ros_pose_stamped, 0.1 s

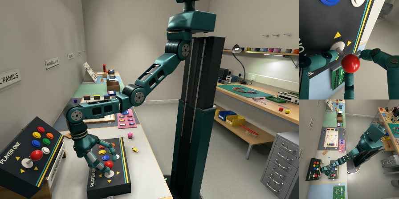R 522 172 98, -53 51 -67, -48 47 74, 49, tips 0 -32 152, 28 16 152, -28 16 152. Base. Camera 639 679 553, -48 -81 -33, -87 50 4
pose: {position: {x: 0.5221, y: 0.1721, z: 0.0976}, orientation: {x: 0.358, y: -0.842, z: -0.371, w: 0.159}}
gripper: {position: 0.0486}
thumb: {thumb_x: 0.0000, thumb_y: -0.0324, thumb_z: 0.1522}
index: {index_x: 0.0282, index_y: 0.0163, index_z: 0.1522}
middle: {middle_x: -0.0284, middle_y: 0.0164, middle_z: 0.1523}
base: {forward: 0.0000, left: 0.0000, turn_left: 0.000}

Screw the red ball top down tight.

pose: {position: {x: 0.5202, y: 0.1714, z: 0.0975}, orientation: {x: 0.390, y: -0.827, z: -0.365, w: 0.174}}
gripper: {position: 0.0485}
index: {index_x: 0.0285, index_y: 0.0159, index_z: 0.1522}
middle: {middle_x: -0.0287, middle_y: 0.0160, middle_z: 0.1522}
